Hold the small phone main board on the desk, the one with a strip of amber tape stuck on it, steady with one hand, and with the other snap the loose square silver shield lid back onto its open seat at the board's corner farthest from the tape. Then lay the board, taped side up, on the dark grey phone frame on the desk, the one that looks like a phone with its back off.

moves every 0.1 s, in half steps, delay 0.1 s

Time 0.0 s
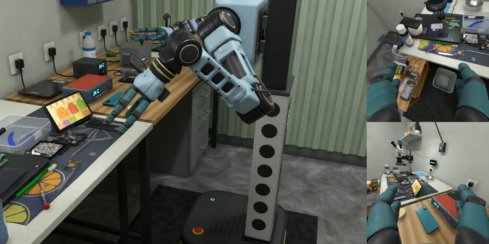C524 R462591670422507438437490577112t519434631i519566631m481566631r481434631e572572737 L463593468432573492499511599112t519566631i519434631m481434631r481566631e549600507

R502502501 L502502501
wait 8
R503502499t500501500i500499500m500499500r500501500 Lt500499500i500501500m500501500r500499500
R503506491503500499500t500512500i500488500m500488500r500512500 L492506504500498500500t500488500i500512500m500512500r500488500
R505512478506498494500 L483512507t500488500i500512500m500512500r500488500
R508522456514496490500t500511499i500489499m500489499r500511499 L467522512503494497500t500489500i500511500m500511500r500489500
R513532435520494483500t500503500i500494500m500494500r500506500 L452534518506490496500t500489500i500511500m500511500r500489500
R515542415526494479500t500509501i500486501m500486501r500514501 L439544526509484492500t500489497i500511499m500511499r500489499
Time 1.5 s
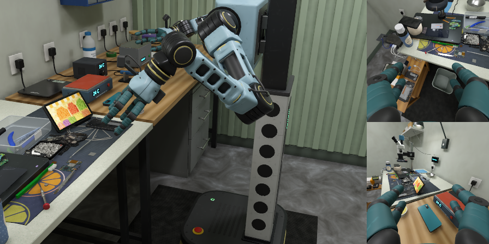C524 R462594663424515437435488575089t519448631i519552631m481552631r481448631e568570737 L458597469434574490496509599087t519551631i519448631m481448631r481552631e548600506

R519548403532494475500t500504500i500496500m500496500r500504500 L430552534510480489500t500489492i500511495m500511495r500489495
R521554397537494472500t500511500i500485500m500485500r500515500 L426554541513476485500t500485484i500512488m500512488r500488488
R524558396537492470500t500524498i500466495m500466495r500534495 L426556545516472484500t500485484i500516483m500516483r500484483
R524558394537492470500t500498499i500504499m500504499r500496499 L429556550518468483500t500489488i500514485m500514485r500486485
R525556392537492472500 L431556555521464482500t500491492i500510488m500510488r500490488
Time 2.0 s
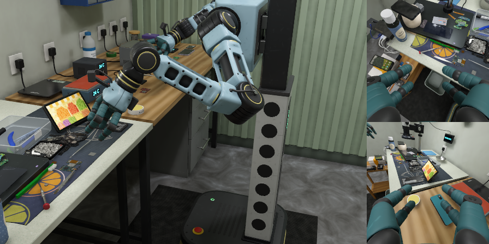C524 R466606641433545441429484569046t519466631i519528631m481528631r481472631e544562735 L442608478445582487478500598043t519528613i519469616m481469616r481531616e538598502

R523554392537492472500t500486500i500520500m500520500r500480500e350460425 L434554560522460478500t500492496i500508493m500508493r500492493
R523552392537492472500e352456407 L437554563525456477500t500498498i500508496m500508496r500492496
R523552392537492472500e360460387 L442554567525454475500t500496499i500503498m500502498r500498498
R523552392535492471500e375466368 L448554567528450473500i500504499m500504499r500496499
R523552392535492471500e391472357 L454552569528448471500t500496498i500505497m500505497r500495497
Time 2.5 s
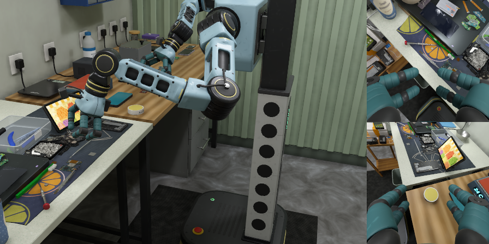C524 R470618617448572454422482560079t519452631i519548631m481548631r481452631e513556714 L428621492466593489447491584026t519520609i519478609m481478609r481522609e521592497

R523552392534492473500e410478350 L458550570529446470500t500499500i500502500m500503500r500497500e406460498
R522548400532492475500e432488355 L464550570529446470500t500497499i500505498m500505498r500495498
R521542412526494477500 L469548568531446470500t500501501i500499501m500500501r500500501
R516530434520494483500 L477546562531444470500t500501501i500499501m500499501r500501501
R512520456512496489500 L483544558530444472500
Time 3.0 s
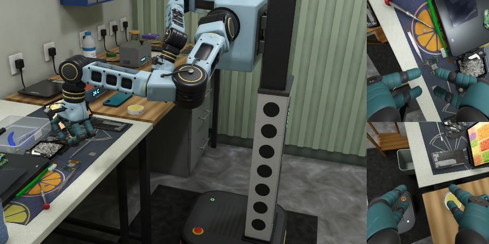C524 R474629597465589470416484552080t519452631i519548631m481548631r481452631e498554685 L420633507491600501416492553022t519519609i519481608m481482608r481518608e501583498

R508510477506498496500 L487544553527450475500
R505506491 L489544547523460480500
R503502499500500500500 L493546535515474486500
L497548522509484490500
L500546513
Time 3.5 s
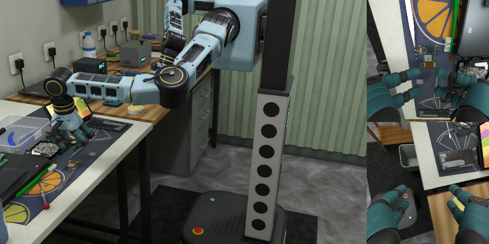C524 R475630594468591473415485551080t519452631i519548631m481548631r481452631e497554681 L418643516505599515404500527023t519519609i519481609m481481609r481519609e493589505

L501542504
L504532501
L502520501
L504510501
hold
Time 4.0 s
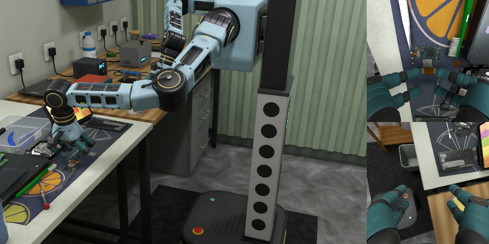C524 R475630594468591473415485551080t519452631i519548631m481548631r481452631e497554681 L418649516505599516403501526023t519519609i519481609m481481609r481519609e492591507

hold
L502500501
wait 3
R504502501
R506502502 L503500503
L505500504
hold
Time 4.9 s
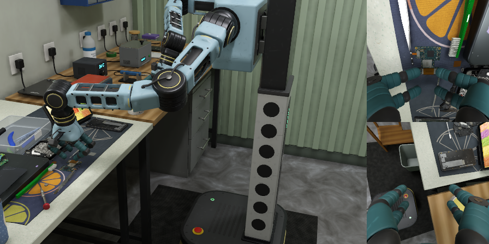C524 R475630594468591473415485551080t519452631i519548631m481548631r481452631e497555681 L418649517505599516403500526023t519519609i519481609m481481609r481519609e492591506

L504500501
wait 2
L502504501t500499499i500502499m500502499r500498499
L502510501502500501500t500497498i500504498m500504498r500496498
L502516501t500499499i500501499m500501499r500499499
L503520503t500498500i500503499m500503499r500497499
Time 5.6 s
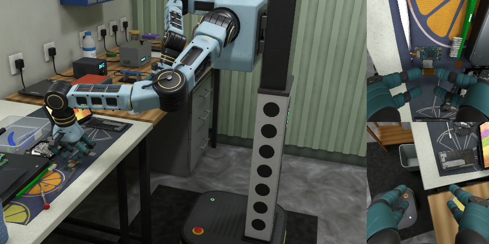C524 R475630594468591473415485551080t519452631i519548631m481548631r481452631e497555681 L418651517505598517403500526019t519518608i519483608m481483608r481517608e492591507

L503520503t500500501i500499501m500499501r500501501
L504518501
L502514501t500501501
L502510501
hold
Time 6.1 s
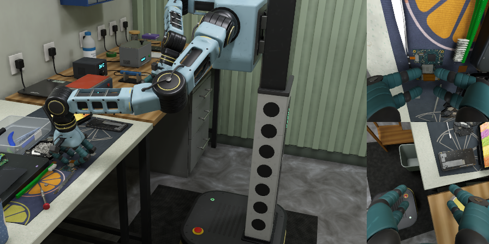C524 R475630594468591473415485551080t519452631i519548631m481548631r481452631e497555681 L418654517505598517403500526019t519518609i519482609m481482609r481518609e492593508

hold
Lt500495500i500504500m500505500r500495500
hold
R502502501 Li500504500
Lt500501500i500500501m500505500r500495500
hold
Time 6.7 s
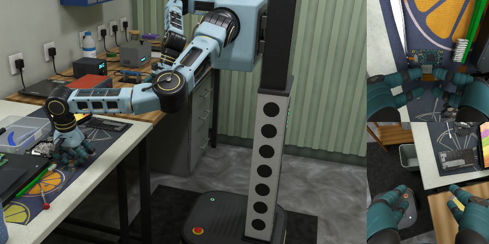C524 R476630594468591473415485551080t519452631i519548631m481548631r481452631e497555681 L418654517504598517403500526015t519515609i519484609m481487609r481513609e492593508

Lm500504501r500495501
Li500499500m500505500r500495500
Lm500505500r500495500
Li500501500m500500499r500500499
Lt500498499i500504499m500502498r500498498
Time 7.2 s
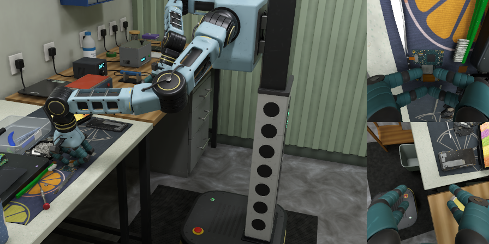C524 R476630594468591473415485551080t519452631i519548631m481548631r481452631e497555681 L418654517504598517403500526015t519516608i519484609m481493608r481507608e492593508

Lt500497499i500505498m500503497r500497497
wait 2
L502498501
L504494501
L503482503i500504498m500502499r500498499e503500499
L504472506t500498499i500503499m500501500r500499500
L506470508
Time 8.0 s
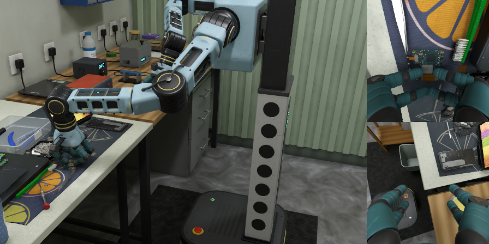C524 R475630594468591473415485551080t519452631i519548631m481548631r481452631e497555681 L418653517504598517403500526015t519515609i519484609m481493608r481506608e493592507

L508472509
L506482506i500503498m500501499
hold
hold
hold
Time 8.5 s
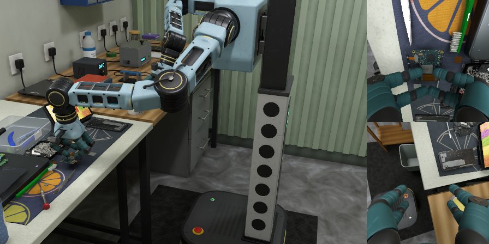C524 R475630594468591473415485551080t519452631i519548631m481548631r481452631e497555681 L419648518505598517403500526015t519515609i519484609m481493608r481507609e493591506

hold
L506498513499500504500
L514496528497500508500
L525494552498500512500
L536494577498500514500
L545494601498502514500e540510488
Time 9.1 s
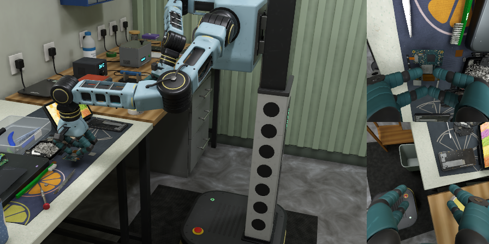C524 R475630594468591473415485551080t519452631i519548631m481548631r481452631e497555681 L421647524500599516404496526015t519515609i519484609m481493608r481507609e498591503

L552496618500504513500e530518497
L555502628503504505500i500504498r500498499e516526509
L555508628503504497500i500505497m500502498r500498498e498532520
L551516620504502489500t500497499m500503498r500497498e483536532
L545522607505502485500e476538541
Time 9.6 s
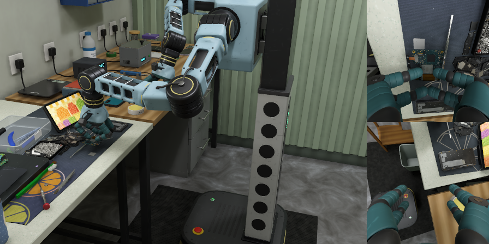C524 R476630594468591473415485551080t519452631i519548631m481548631r481452631e497555681 L432648549495599515404491528015t519515609i519484609m481493608r481506608e501597505

L534526583503502484500t500497498
L524528556502502486500
L513524530m500502499r500498499
L508520513t500498499i500504498m500501500r500499500
L504514506
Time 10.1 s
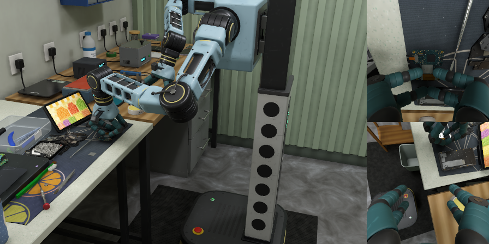C524 R475630594468591473415485551080t519452631i519548631m481548631r481452631e497554681 L438653564505599516404500529015t519515609i519484609m481493608r481506608e498602511

L504510501r500499499
hold
hold
L502502501t500499499i500503498m500501499r500499499
R500502500 Lt500499500i500501500r500499500
R496504492496500501500 Lt500501500i500499500m500499500r500501500
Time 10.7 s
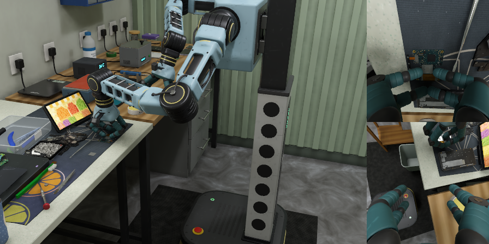C524 R475630594468591473415485551080t519452631i519548631m481548631r481452631e497555681 L438654564505598517404500529015t519516609i519485609m481493609r481507608e498602511

R489508482487500502500 L502500501t500503500i500496500m500496500r500503500
R478514463473500506500 L502496501t500505500i500495500m500495500r500505500
R466522444461500508500e499550504 L500492500e499498497
R453528426448500510500e503574499 L499484491499500504500t500501500i500499500m500492500r500509500e500494494
R445530412441500512500e508600494 L495478477496500507500t500498500i500502500
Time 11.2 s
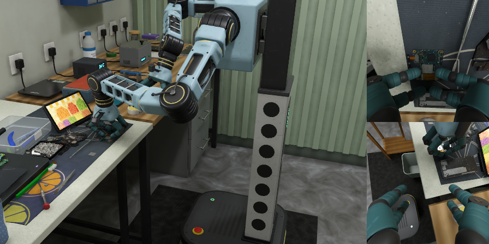C524 R470633586465584458416491553080t519452631i519548631m481548631r481452631e497563681 L438653564505598517404500529024t519520609i519480609m481488609r481511609e498602511

R444532408437500513500e515616486 L490476453492500512500i500502500
R444534408439500514500e525622475 L484476427486502516500
R448534415449500513500 L478482400482502517500
R454532424461500510500 L473488384479502514500
R462528437477500507500 L469498378479502506500
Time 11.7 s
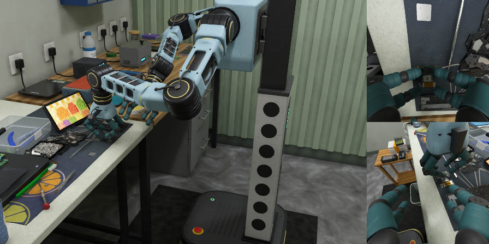C524 R457639566459557429416507553080t519452631i519548631m481548631r481452631e501586673 L434649549495600508405493530020t519518609i519482609m481482609r481518609e502593503

R471526448486500504500 L469504382480502498500
R480524464 L474510401484502492500
R489522477 L481512422488500492500
R496518488499502502500 L490514453
R499516496 L495510475495500496500
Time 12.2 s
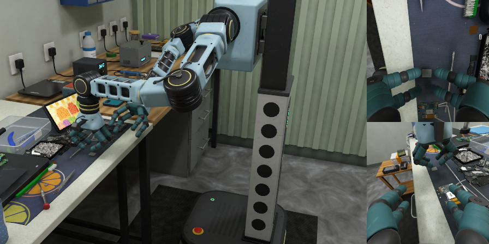C524 R452644556459550424415509552080t519452631i519548631m481548631r481452631e503590663 L428650527497600497405499532020t519518609i519482609m481482609r481518609e500588501

hold
R502508501
L502502501
hold
hold
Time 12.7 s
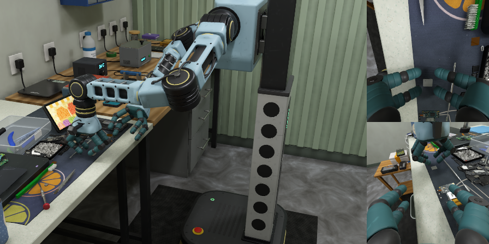C524 R452645555458550424416508553080t519452631i519548631m481548631r481452631e504592663 L427651525499600495405500532020t519518609i519482609m481482609r481518609e500588501

hold
L502506501
L502512501499502502500
L501518503
L501520503
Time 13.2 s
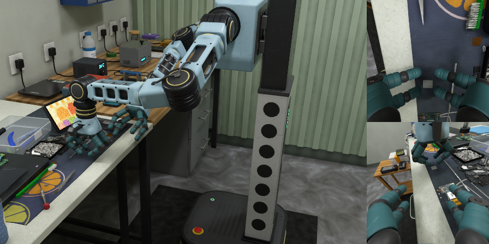C524 R451645555457550425416508553080t519452631i519548631m481547631r481452631e504592663 L427653524498600495405500532020t519518609i519482609m481482609r481518609e500589501

L501518503
Rm500501500 L502514501
L502508501
Rm500502501
Lm500500501
Lr500500501
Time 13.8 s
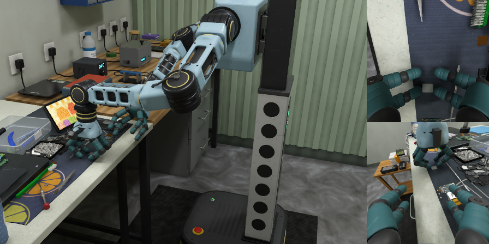C524 R452645555457550425416508553080t519452631i519548631m481548632r481452631e504592663 L427655525498600495405499533020t519518609i519482609m481482609r481518609e500590502

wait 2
Rm500502499 Lt500495500i500505500m500504501r500495501
hold
Lt500495500i500505500m500505500r500495500
Lt500495500i500505500m500505500r500495500
Lt500495500i500505500m500505500r500495500
Lt500495500i500505500m500500501r500500501
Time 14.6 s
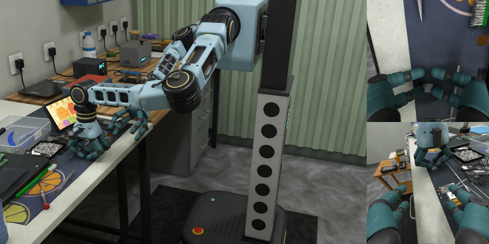C524 R452645555458550425416508553080t519452631i519548631m481548631r481452631e504592662 L427655525498600495405499533006t519511609i519488609m481487609r481513609e500590502

Lt500495500i500505500
Lt500496500i500505500
Lt500500499i500501499m500503499r500497499
Lt500500498i500501498m500503498r500496498
hold
Li500502498m500504498
Li500501499m500503499
Lr500497498
hold
L502500501e501506503
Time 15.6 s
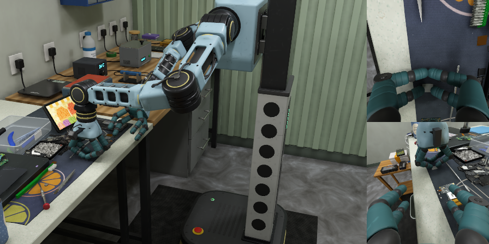C524 R452645555458550424416508553080t519452631i519548631m481548631r481452631e504592662 L427655525498600495405499533000t519507608i519493608m481487609r481513609e500590502

L502494501
L503484503
L504474506m500503498
L504470508
L503472509
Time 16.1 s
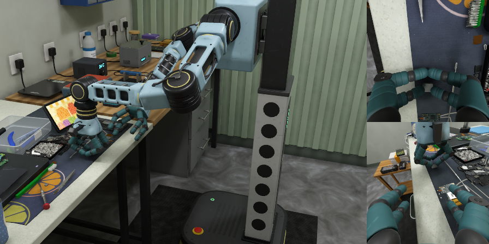C524 R451645555458550425416508553080t519452631i519548631m481548631r481452631e504592663 L428651525498600495405499533000t519507608i519493608m481487609r481513609e500589501

hold
Rm500502501
L502498501
hold
hold
hold
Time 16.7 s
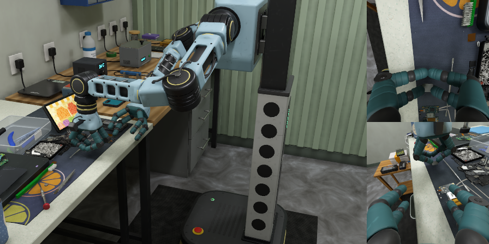C524 R451645555457550425416508553080t519452631i519548631m481548631r481452631e504592663 L428649526498600495405500533000t519507608i519493608m481487609r481513609e500588501

Rm500502499
hold
L500502500
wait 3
L503500509499500502500
L506498519498500506500
L511498537499498510500
L514498553498498512500
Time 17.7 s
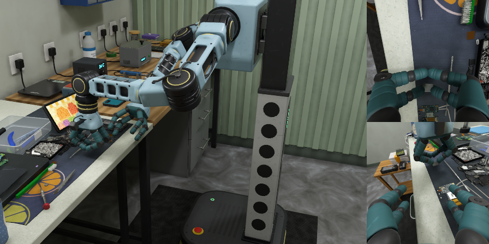C524 R451645555458550425416508553080t519452631i519548631m481548631r481452631e504592663 L428649529495600494405497532000t519507608i519493608m481487609r481513609e501589501

L515502570499496508500
L516506579
L516510579501496496500
L513514570503496492500
L510518552503498491500
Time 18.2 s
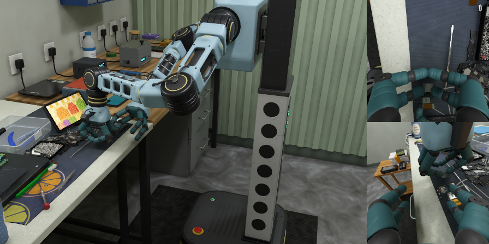C524 R451645555458550424416508553080t519452631i519548631m481548631r481452631e504592663 L431650544494600494405496530000t519507608i519493608m481487609r481513609e498594505

L507518536503498491500
L506516519
L503510509
hold
hold
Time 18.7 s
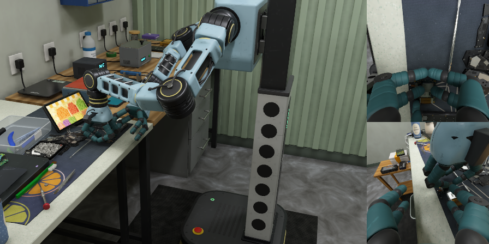C524 R451645555458550424416508553080t519452631i519548631m481548631r481452631e504592663 L432653549498600495404500529000t519507608i519493608m481487609r481513609e496597508

L502502501
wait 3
L502502501500498500500
L504502501500496500500
Rm500502501 L504504501
L502504501
L502506501
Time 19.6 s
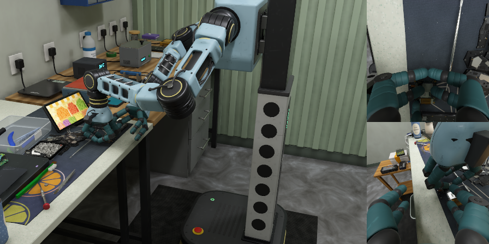C524 R452645555458550425416508553080t519452631i519548631m481548631r481452631e504592663 L432653549498600495404500527000t519507608i519493608m481487609r481513609e496598509

L502506501
L502508501
Rm500502499 L502510501
L502510501
L502512501
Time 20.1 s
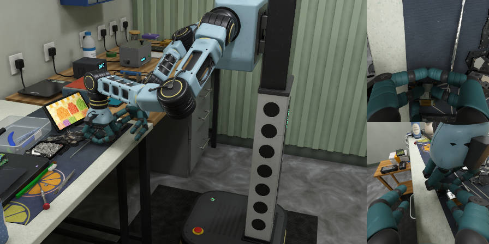C524 R452645555457550425416508553080t519452631i519548631m481548632r481452631e504592662 L432654549498600495404500527000t519507608i519493608m481487609r481513609e497598509

L502512501
L502512501
hold
hold
Rm500501500 L502506501
L502504501
